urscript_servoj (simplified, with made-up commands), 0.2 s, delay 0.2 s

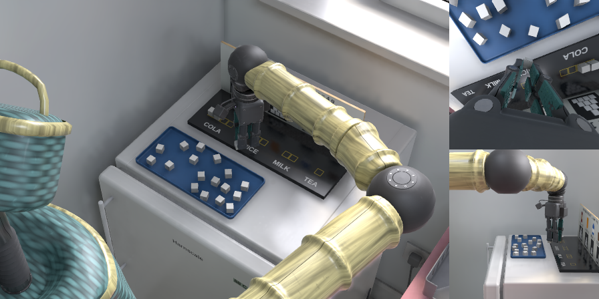R joints 93 18 81 90 92 82 -68, 758 87 914, 0 -1 -100, 64 77 -1, 16. Torso joints 645. Base. Camera -217 -559 2236, 53 38 -76, 59 -81 0
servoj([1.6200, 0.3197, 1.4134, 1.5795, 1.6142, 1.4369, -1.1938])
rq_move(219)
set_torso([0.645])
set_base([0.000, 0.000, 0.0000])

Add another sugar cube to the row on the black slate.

servoj([1.6244, 0.2359, 1.4075, 1.4644, 1.6341, 1.4337, -0.8112])
rq_move(224)
set_base([0.000, 0.000, 0.0002])
